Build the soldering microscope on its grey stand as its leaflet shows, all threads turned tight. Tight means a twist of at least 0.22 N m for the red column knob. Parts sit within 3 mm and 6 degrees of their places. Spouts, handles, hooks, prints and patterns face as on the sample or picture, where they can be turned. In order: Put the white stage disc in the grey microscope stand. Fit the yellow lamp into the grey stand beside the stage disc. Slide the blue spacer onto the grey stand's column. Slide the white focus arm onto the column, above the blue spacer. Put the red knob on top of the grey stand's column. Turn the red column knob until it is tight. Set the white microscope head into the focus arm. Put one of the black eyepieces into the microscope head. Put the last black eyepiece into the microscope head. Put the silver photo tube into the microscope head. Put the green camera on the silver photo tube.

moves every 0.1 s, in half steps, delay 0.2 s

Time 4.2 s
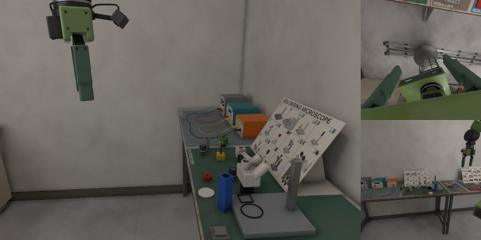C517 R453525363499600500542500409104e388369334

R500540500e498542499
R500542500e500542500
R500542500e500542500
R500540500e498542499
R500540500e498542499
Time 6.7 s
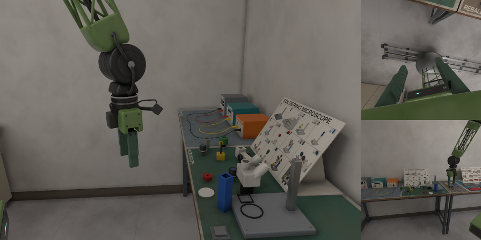C517 R468575391499600499549500413068e418410356

R563558569501492498500
R566558566503492499500
R570558559503490499500
R574558554500490500500
R579556548500490500500
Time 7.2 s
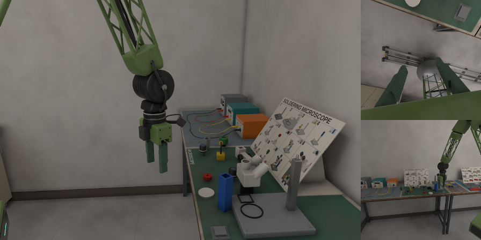C517 R484590410499600500556500417068e440423377

R584556543501490498500
R585556540501490498500
R586556538501492498500
R585556535503494499500
R579558534503494499500
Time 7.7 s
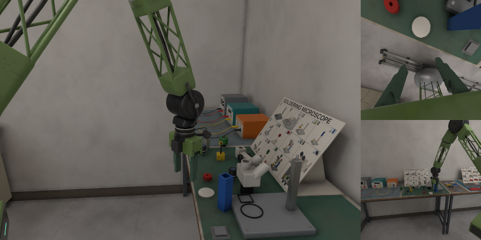C517 R506606422499600499564500423068e462438391

R563556527501496498500
R541552517
R519536507
R505520503
R500506500
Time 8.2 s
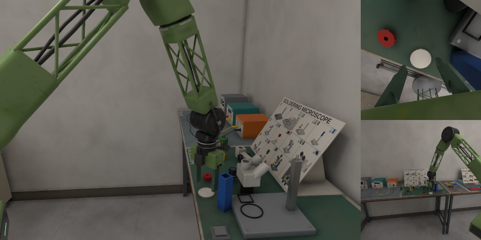C517 R523621429499600500566500425068e478454399

R500502500
hold
R500500500
R500502500
R500514500
R500526500
R500526500
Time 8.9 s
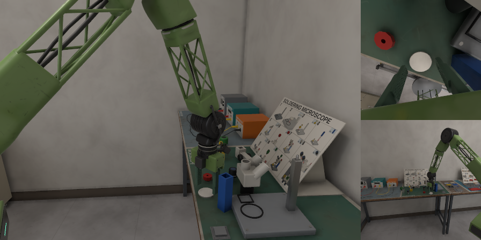C517 R523623429500600500566500425068e480456400

R500516500
hold
R500504500
hold
hold
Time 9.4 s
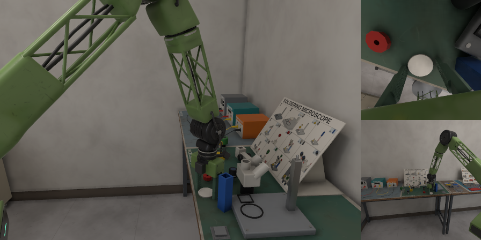C517 R523628429500600500566500425068e482460402

R500500500500498500476
hold
hold
hold
hold
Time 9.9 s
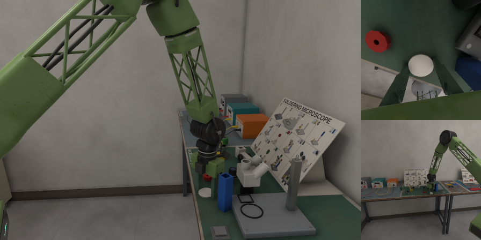C517 R523628429500600500567500426057e483460402

hold
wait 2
R500480500
R500458500
R498430499500492500500
R500414500500484500500
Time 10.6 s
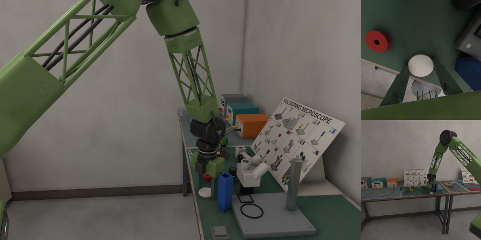C517 R523627429500600500567500426056e482459401

R503404497500476500500
R508404493500468500500
R516408485499466502500
R521412479499466502500
R532426469500466500500
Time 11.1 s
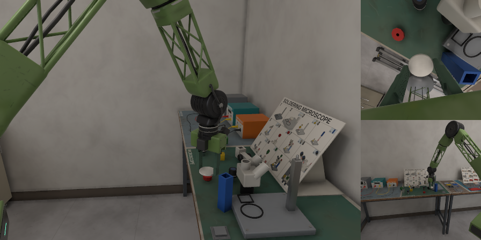C517 R524604429500600500579500439056e470445392

R541438459498468499500
R552456449498468499500
R557476443500466500500
R562496438500468500500
R562514438500468500500
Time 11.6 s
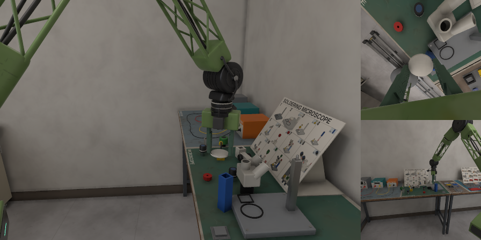C517 R533585419500600500594500467056e465436380

R558534445498466499500
R549554452498466499500
R539570463500468500500
R529580471500468500500
R517590482501472498500
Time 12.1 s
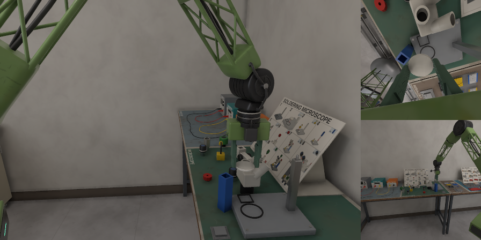C517 R549590404500600499600500498056e477442373

R509594491501476498500
R504580495498486499500
R503560497
R500536500
R500520500
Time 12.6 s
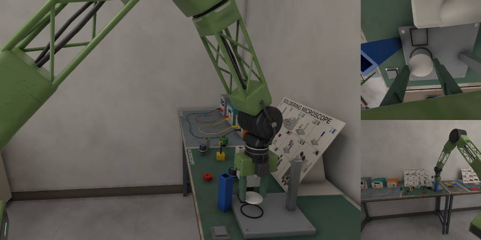C517 R554614399500600499598501522056e492456375

R500506500
hold
hold
hold
R500510500502500501500
R500520500
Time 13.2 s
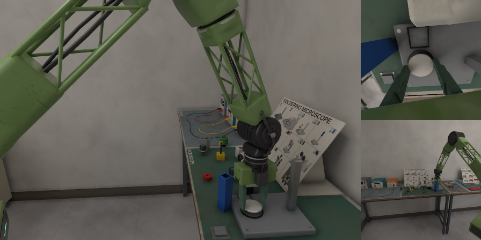C517 R554619399500600499598500522056e495459376

R500522500
R499514502
R500506500
hold
hold
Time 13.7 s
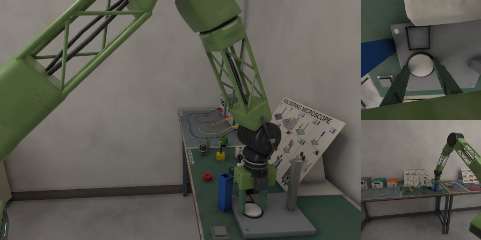C517 R554623399500600500598500522056e497461377

R500500500500500500510
R500498500500500500508
hold
R502502501
hold
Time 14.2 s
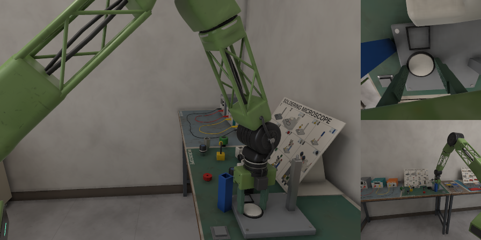C517 R554622399500600500598500522064e497461377

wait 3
R500480500
R500456500
R499428502497502501500
R500410504496504500500
R499402513493504501500
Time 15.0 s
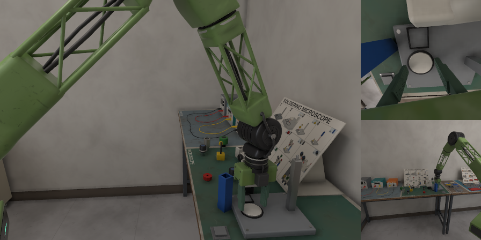C517 R554618399500600500598500522064e495458376

R498406523490506502500
R499422539488508501500
R497438549488508501500
R497454563488508501500
R498470576488508501500
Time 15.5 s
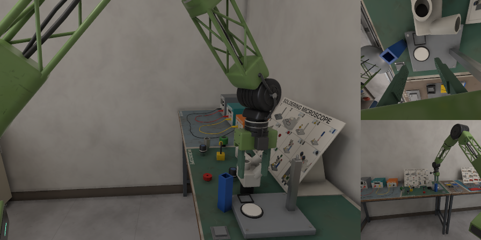C517 R554594404499600492599502517064e482447376

R496486589488508501500
R496498595488508501500
R496510599487508500500
R496516599487510499500
R496518599487510499500
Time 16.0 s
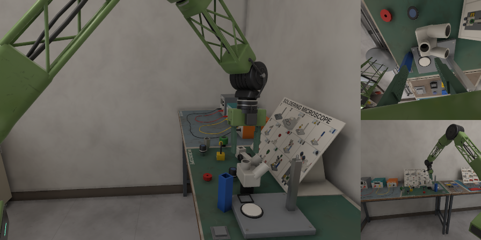C517 R553586426497598482600505508064e478451391

R496516599487508499500
R497518602487508500500
R496518599487508500500
R497518598486508498500
R496518599486510498500
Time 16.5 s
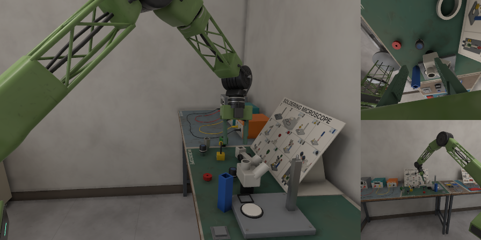C517 R551590453495595469600505499064e480465413

R495518601487510499500
R496518599487508499500
R496516599488508497500
R498520600488508497500
R497520598490506498500
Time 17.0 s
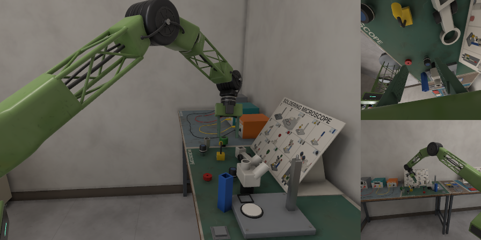C517 R550595481493590458599503490064e482487434

R496524593492504498500
R496530571
R498536543
R500526515
R500518500
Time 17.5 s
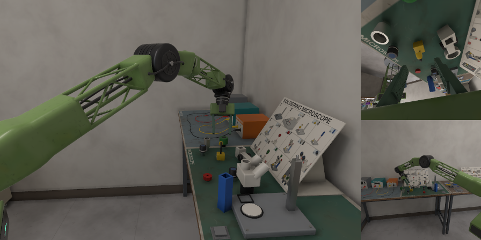C517 R549601506492587450599500485064e482515452

R500506496
hold
R500502500
hold
R501502498500500500488
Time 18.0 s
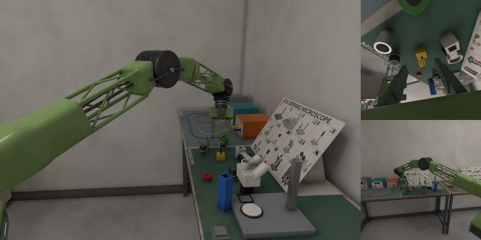C517 R549605508492587451599500485064e482518454

R500516491
R498534479500498500500
R495554469
R493564464500498500500
R494562466500498500500
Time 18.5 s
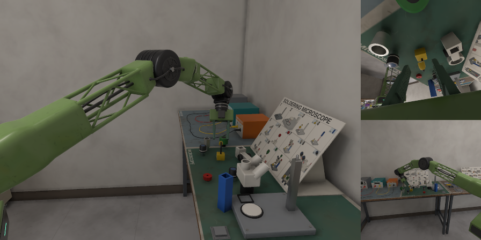C517 R549609505493587451599500486052e482517453

R496550471
R498532481
R498518490
R500508496
hold
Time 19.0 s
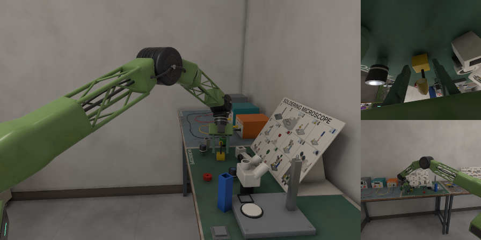C517 R547623497493587450599500487052e484516451

R500500500
hold
R500500500500500500470
hold
hold
hold
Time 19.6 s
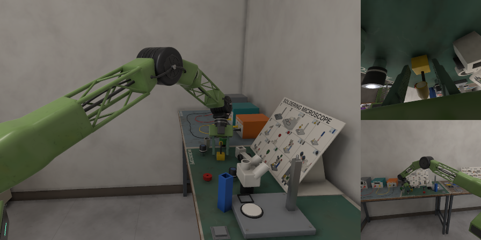C517 R547624497493587451599500487049e484516451

hold
hold
hold
hold
R500480500
R500456496501502498500
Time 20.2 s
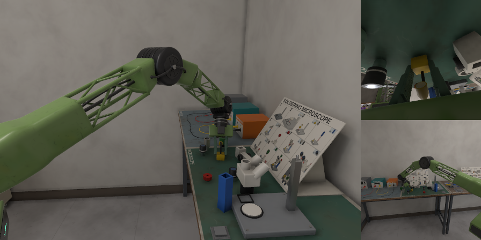C517 R547624497493587451599500487035e484516451

R500434485503508495500
R502426472507520490500
R503428455513536482500
R505434441515550476500
R504448434518558475500
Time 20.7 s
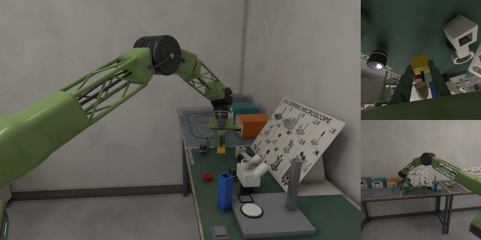C517 R547612493493588453598496479035e482505446

R505460432518562475500
R504466429519562478500
R506472426519562482500
R507476424520564485500
R506478426519566487500
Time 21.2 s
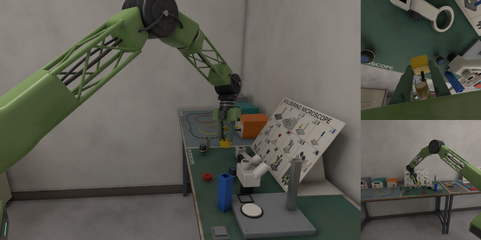C517 R549599476495596472570484431035e480477426

R504478425518566489500
R507480424519564493500
R505478423520564496500
R504478425521566498500
R504478425520566500500
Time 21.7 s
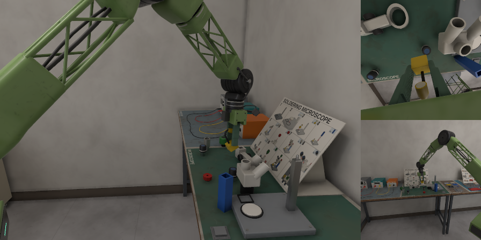C517 R550593455495600493515494401035e480459405

R507480424520564505500
R507480424521564507500
R507480424520566509500
R505486423520564514500
R506494421519562516500
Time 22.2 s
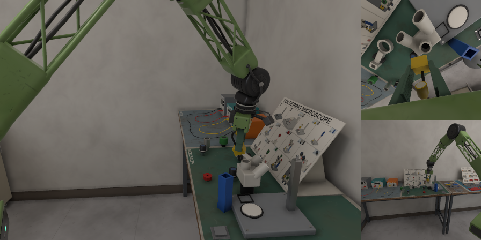C517 R552588434496599516453512412035e479447383

R507508424520560518500
R503520431519560520500
R505544452519558522500
R503564475519552522500
R501586494517544521500
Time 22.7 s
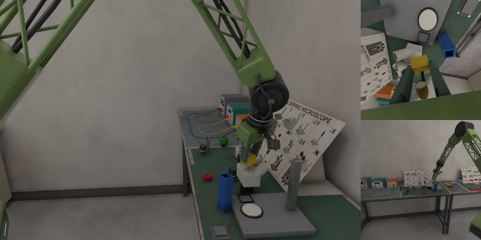C517 R553588413497593536411514458035e481443365

R499594502514536517500
R501582507508522510500
R500562509503508503500
R498538508
R499522506500500500500
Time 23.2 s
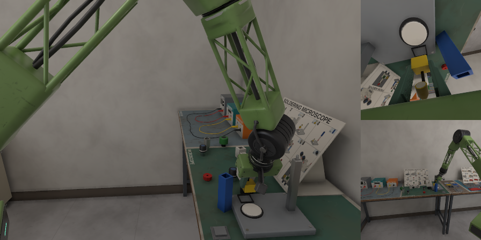C517 R553610411498587550400500495035e496456363

R499506502
hold
hold
R500506504
R500512509
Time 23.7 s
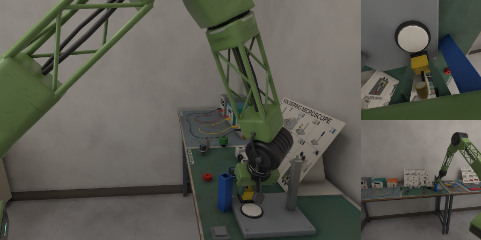C517 R553615412498587550400500496035e500460365

R499512511
R499508511
R499506506
R500504504
R499504502
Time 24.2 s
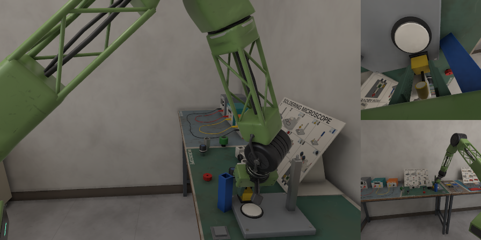C517 R553618414498587550400500496035e501461366

R500506500
R500506500
R500504500
hold
R500502500
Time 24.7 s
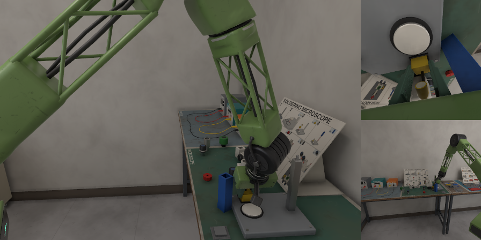C517 R553619414498587550400500496035e502462367

hold
hold
R500502500500500500516
R500500500
hold
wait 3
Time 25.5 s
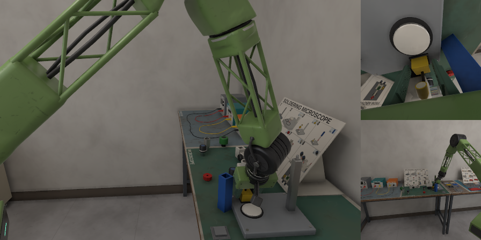C517 R553619414498587550400500496051e502463367

hold
R502486492
R501468483
R501452474
R502446468
R502436461496498498500
R499430460491492496500
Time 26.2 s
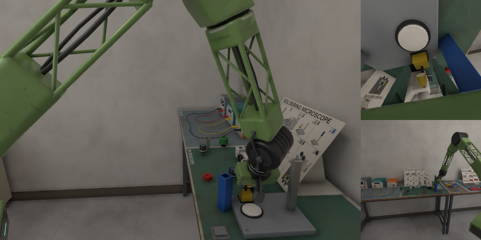C517 R553613411498587550400500496051e499458364

R494440471482482492500
R487456485473474487500
R472470503466470487500
R462478511464468488500
R456484515464466492500
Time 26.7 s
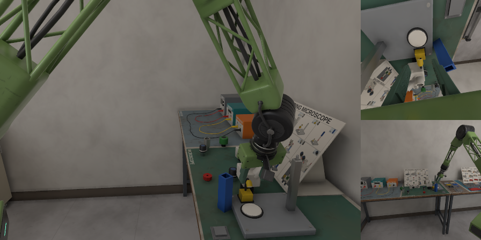C517 R552597403498592538402505483051e487446360

R454484514463464494500
R454484514465466495500
R457492517476476495500
R464504516487488499500
R478512510
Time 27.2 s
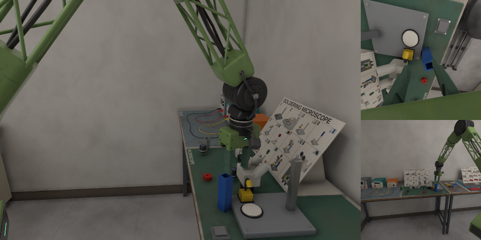C517 R540592406499600506412502452051e474439372

R491512505
R497508501500500500500
hold
hold
hold
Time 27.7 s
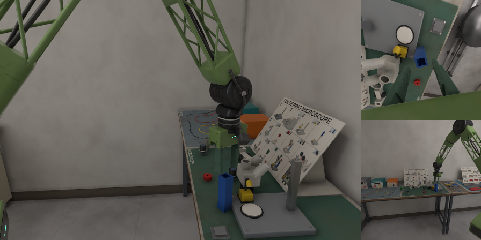C517 R535594409500600500415500447051e471439377

R500516500
R500534500
R500544500
R500540500
R500528500
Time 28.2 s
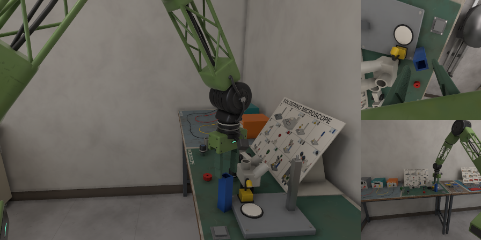C517 R535599409500600500415500447051e474441378

R500516500
hold
hold
hold
R500500500500500500467
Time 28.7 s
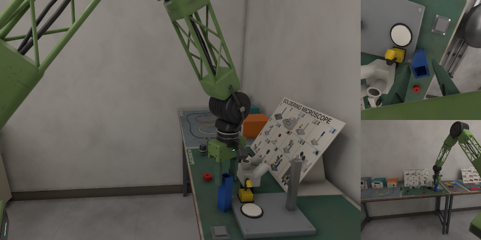C517 R535604409500600500415500447051e477445380

hold
hold
hold
hold
hold
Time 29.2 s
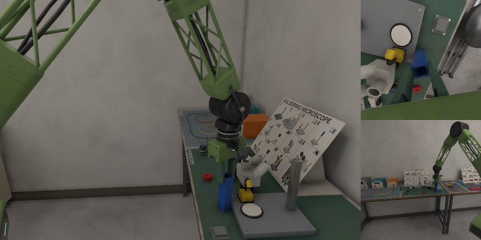C517 R535604409500600500415500447032e477445380

hold
hold
R500478500
R500452500500498500500
R501418498500484500500
R507396499500470500500
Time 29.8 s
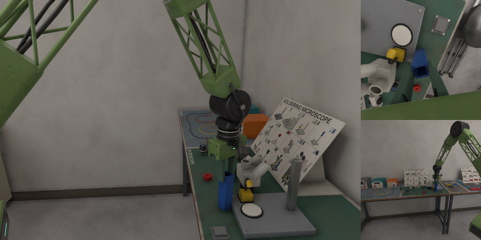C517 R535601409500600500415500447031e476444379

R514382498500458500500
R524380496500452500500
R537392495500452500500
R550406492500454500500
R564422490500454500500
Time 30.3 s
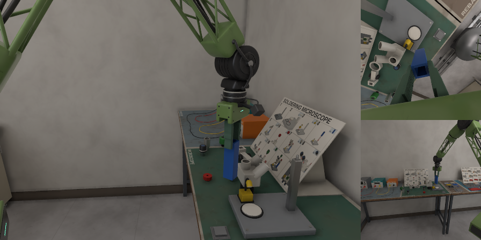C517 R539572408500600500438500421031e463432371

R577430485500454500500
R593444484498452499500
R605454483498450499500
R612462481500454500500
R610468482500460500500
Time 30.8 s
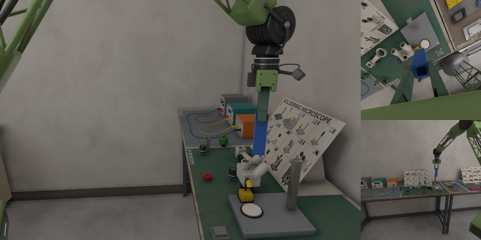C517 R560552404500600499479499402031e465432366

R589488484501474498500
R562506489501488498500
R531514495
R509516500
R500508500
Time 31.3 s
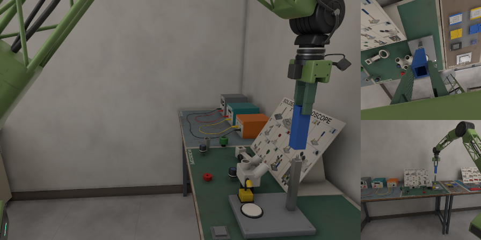C517 R583548400499600500505500400031e481443365

hold
hold
R497498501
hold
hold
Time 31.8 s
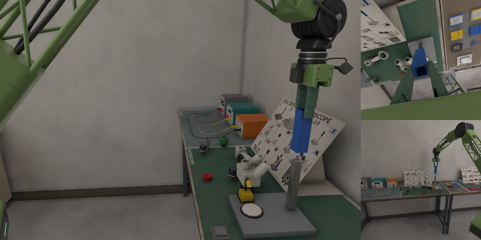C517 R584550400500600500505500400031e482444365

R500518500
R500536500
R500538500
R500532500
R500540500
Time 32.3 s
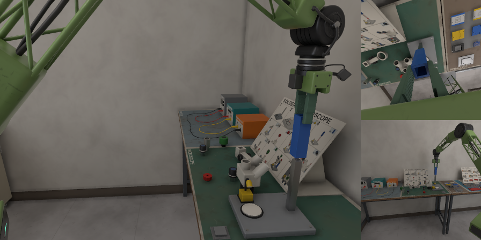C517 R584555400500600500505500400031e483445366

R500556500
R500568500
R500576500
R500582500
R500582500
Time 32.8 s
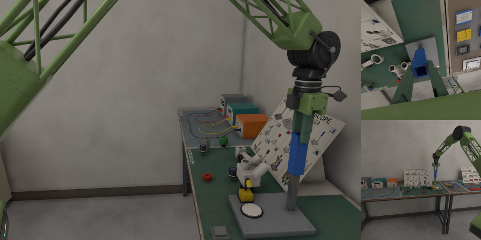C517 R584570400500600500505500400031e488449367

R500580500
R500580500
R500568500
R500554500
R500534500
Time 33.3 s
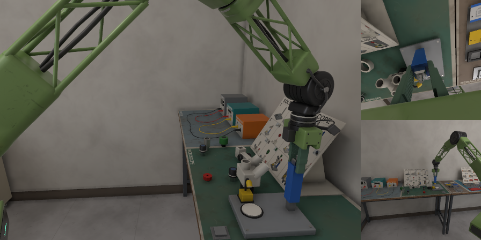C517 R584592400500600500505500400031e496458370

R500518500
hold
R500500500
hold
hold
R500500500500500500516
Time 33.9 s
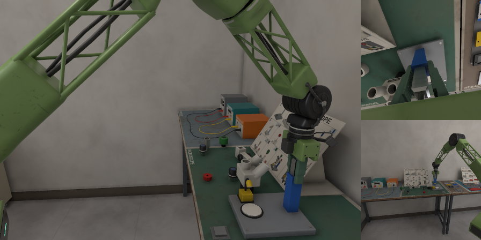C517 R584599400500600500505500400031e500462371

hold
hold
hold
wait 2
R500482500500500500504
R500460500
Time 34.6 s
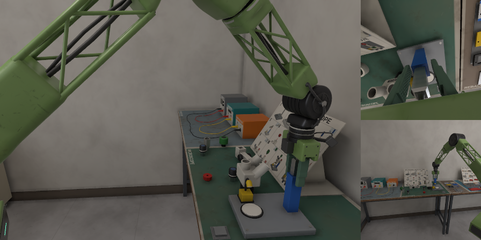C517 R584599400500600500505500400047e500462371

R500438500
R501426503
R500410509
R496404518
R496418533500494500500
